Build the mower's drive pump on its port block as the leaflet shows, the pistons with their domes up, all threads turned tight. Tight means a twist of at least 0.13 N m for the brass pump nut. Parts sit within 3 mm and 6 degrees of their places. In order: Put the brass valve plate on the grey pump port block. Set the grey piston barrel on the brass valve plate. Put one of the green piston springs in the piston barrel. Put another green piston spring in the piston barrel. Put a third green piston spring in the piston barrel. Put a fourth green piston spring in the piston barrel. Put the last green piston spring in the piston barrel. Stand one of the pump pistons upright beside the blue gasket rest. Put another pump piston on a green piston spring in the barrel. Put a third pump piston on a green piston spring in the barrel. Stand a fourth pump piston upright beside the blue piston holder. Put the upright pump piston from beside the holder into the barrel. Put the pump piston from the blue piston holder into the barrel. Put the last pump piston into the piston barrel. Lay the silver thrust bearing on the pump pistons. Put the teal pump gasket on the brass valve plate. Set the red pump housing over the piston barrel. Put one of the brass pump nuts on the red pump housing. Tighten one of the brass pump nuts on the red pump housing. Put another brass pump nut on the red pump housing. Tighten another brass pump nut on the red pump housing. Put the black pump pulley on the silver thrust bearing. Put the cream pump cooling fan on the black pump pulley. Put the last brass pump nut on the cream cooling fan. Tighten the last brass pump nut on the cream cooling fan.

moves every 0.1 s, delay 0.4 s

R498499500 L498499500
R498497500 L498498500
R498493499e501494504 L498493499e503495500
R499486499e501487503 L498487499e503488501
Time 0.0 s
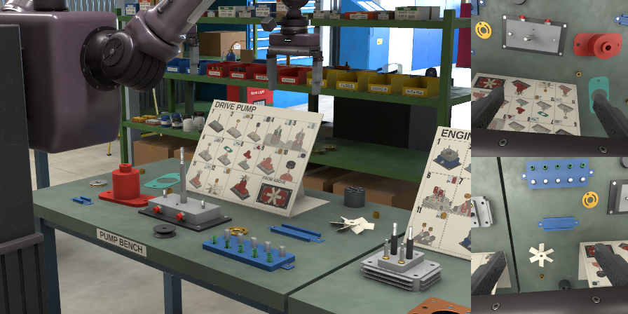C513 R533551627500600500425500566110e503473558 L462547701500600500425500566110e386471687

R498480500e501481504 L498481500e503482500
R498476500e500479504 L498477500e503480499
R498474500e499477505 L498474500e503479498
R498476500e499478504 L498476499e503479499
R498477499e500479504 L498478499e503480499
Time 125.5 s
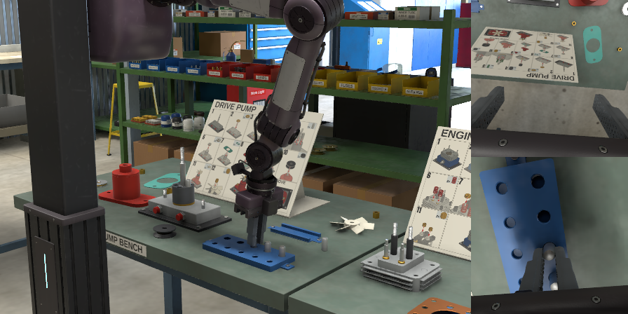C513 R510635614491599510575500566013e535503567 L491507740500600500428500569110e415432731

R470478538500522500500
R468481538500523500500
R468483539500523500500
R468485539500522500500
R467487540500522500500
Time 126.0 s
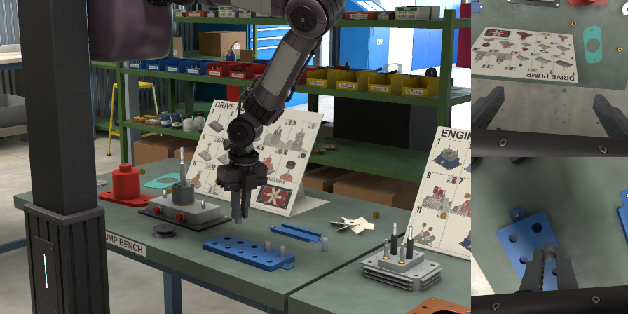C513 R499622630495599513592500539013e537505571 L491507740500600500428500569110e415432731

R467488540499523499500
R467489540499523499500e486544563
R467490540500523500500e478541563
R467491539500522500500e474532566
R470491535500521500500e475515570
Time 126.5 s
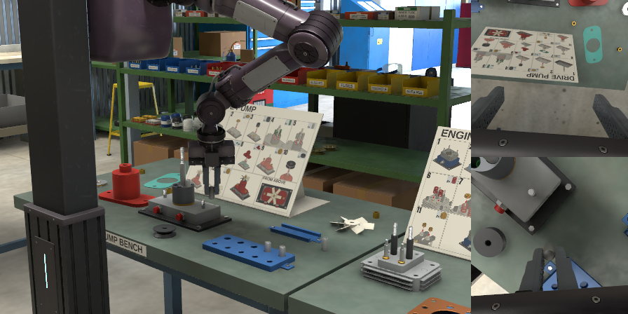C513 R482615652501599514600500498013e538523594 L491507740500600500428500569110e415432731

R478493526499516499500e484502557
R487496515499510499500e491493539
R494498506e498493520
R498499501e501497506
Re502499500
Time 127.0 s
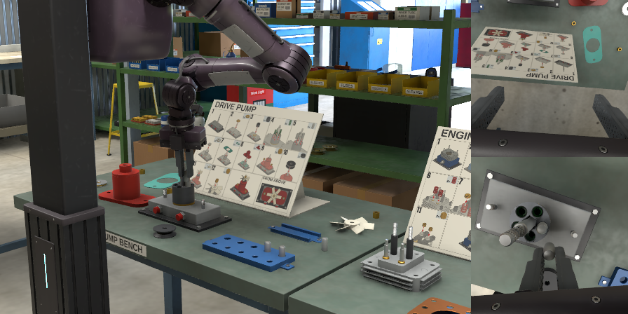C513 R466610672506599513592500461013e527536628 L491507741500600500428500569110e415432731

hold
hold
R498500500e502497502
R496501501e502496506
R495504502501500500500e501496507
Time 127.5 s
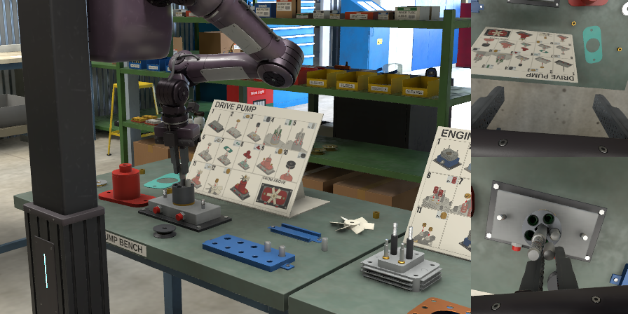C513 R465610674506599512590499457013e526534633 L491507740500600500428500569110e415432731

R494507502e500497506
R495509501e500496505
R497509500e502496504
R499508499e503495503
R500507499e503495503
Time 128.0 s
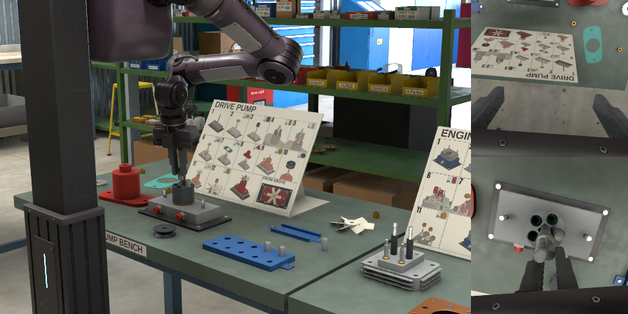C513 R463612675506599513590500457013e525533636 L491507741500600500428500569110e415432731

R499507499e502497501
R499507499
R499505499
R499503499
hold
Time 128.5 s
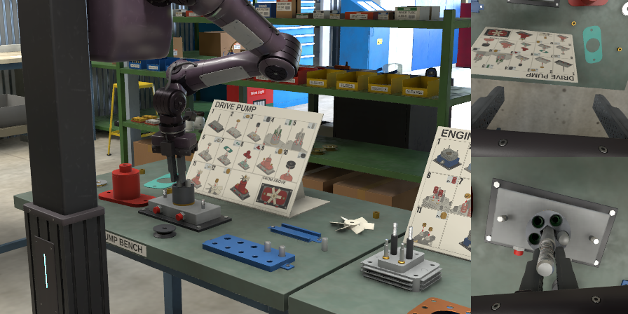C513 R463616675506599513590500457013e526531638 L491507741500600500428500569110e415432731

hold
hold
hold
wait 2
R500499499
hold
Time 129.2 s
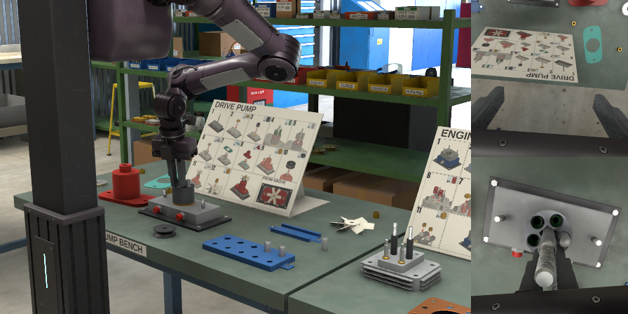C513 R463618675506599513590500457013e525532638 L491507741500600500428500569110e415432731

hold
hold
R499500499500500500510
R499500499500500500507
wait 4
R500497498
R500493498
R502488494500503500500
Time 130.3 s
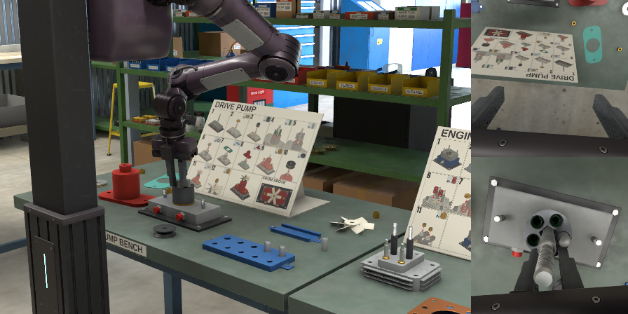C513 R463618675506599513590500457020e526532638 L491507741500600500428500569110e415432731

R507484487500508500500e509490499
R516486478500515500508e517479500
R525492469500522500500e522479488
R531497462500527500500e523487469
R534501459500529500500e523490455
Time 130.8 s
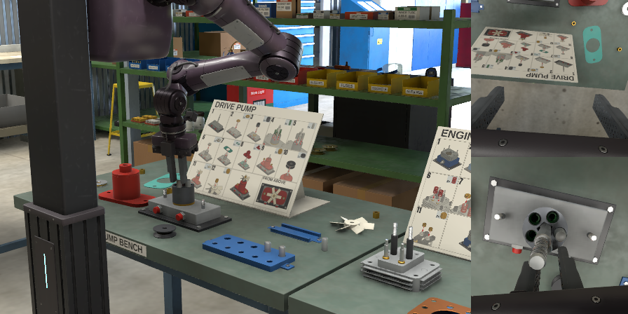C513 R464614672507599513588500452020e528530637 L491507741500600500428500569110e415432731

R534504459499530500500
R533506459499530500500e516489440
R532507460500530500500e512485435
R532508460500530500500
R532509460500529500500
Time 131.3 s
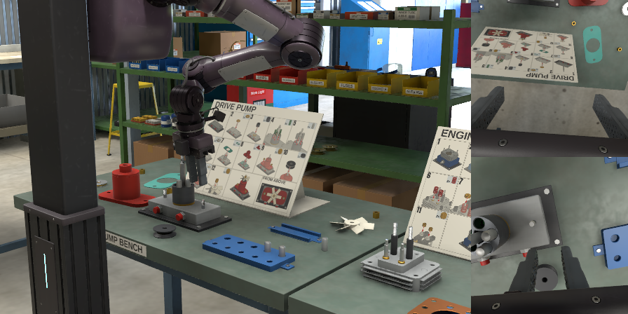C513 R481612652511599508554500416028e539522619 L491507741500600500428500569110e415432731

R532511461500529499500
R531512461500530499500
R531514461500530500500
R529515463500528500500
R528515465500527500500
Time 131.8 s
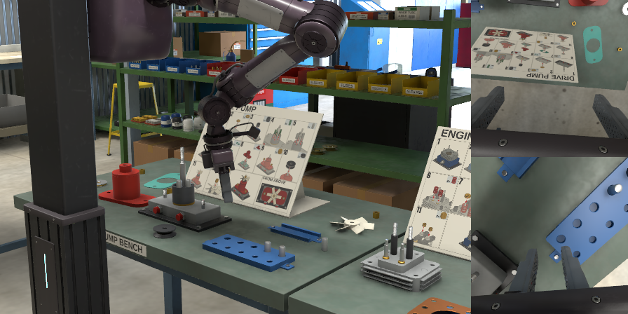C513 R499617630514599500500500400028e542511585 L491507740500600500428500569110e415432731

R522512471500523500500
R515509481500516500500
R507505490500508500500
R502501496
hold
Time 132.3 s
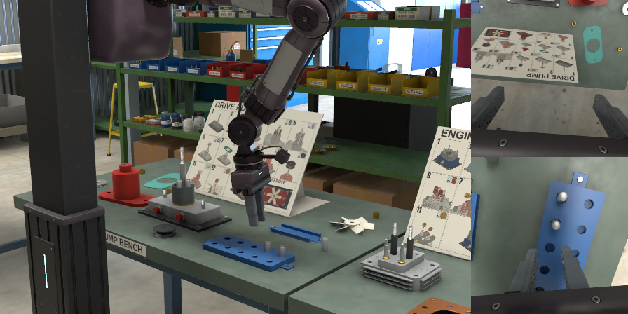C513 R514625610512599493450500414028e536502568 L491507740500600500428500569110e415432731

R498499500500500500500
hold
R499501500
R499505500
R499511500e504507510
R499516500e505510513
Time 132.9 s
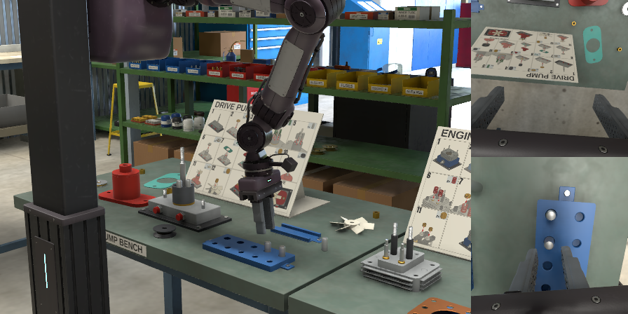C513 R516627608511599492443500418028e536501567 L491507740500600500428500569110e415432731

R499517501e504512513
R498515500e503510510
R498510499
R498506499
hold
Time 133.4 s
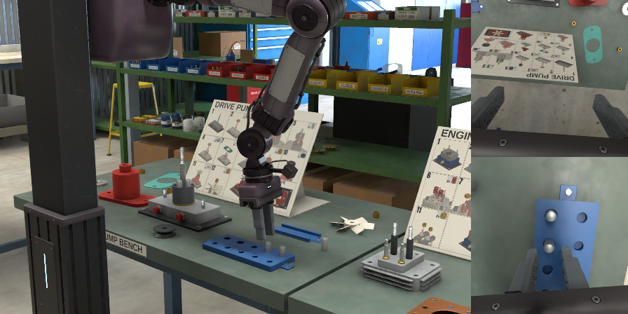C513 R517633608511599492443500418028e537505572 L491507740500600500428500569110e415432731

R499500500
R499499500500500499472
hold
hold
hold
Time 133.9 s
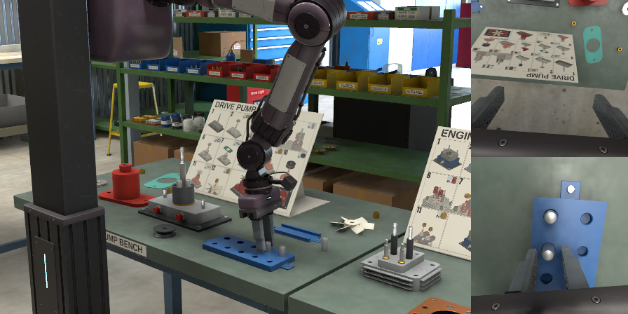C513 R516637608511599492443500418028e538507574 L491507740500600500428500569110e415432731

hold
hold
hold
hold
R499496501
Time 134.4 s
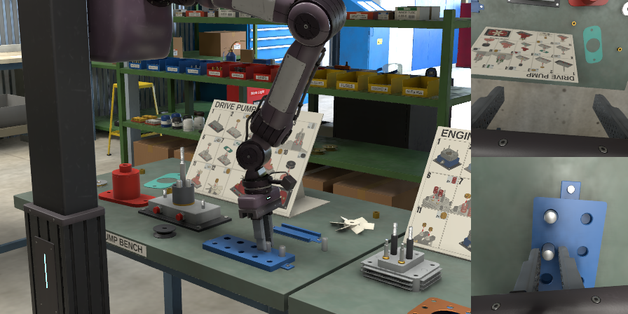C513 R516637608512599492443500418014e538507574 L491507740500600500428500569110e415432731

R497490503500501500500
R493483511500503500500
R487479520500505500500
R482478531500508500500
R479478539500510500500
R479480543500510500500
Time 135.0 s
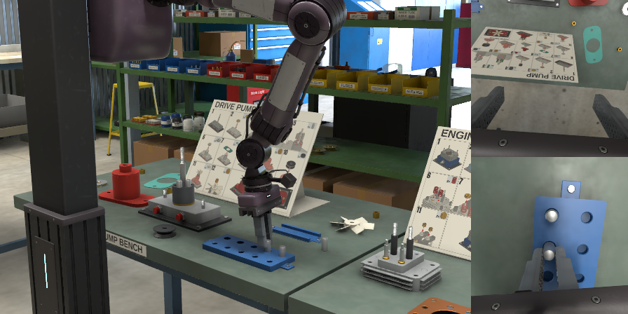C513 R516634609511599492442500418015e538506573 L491507740500600500428500569110e415432731

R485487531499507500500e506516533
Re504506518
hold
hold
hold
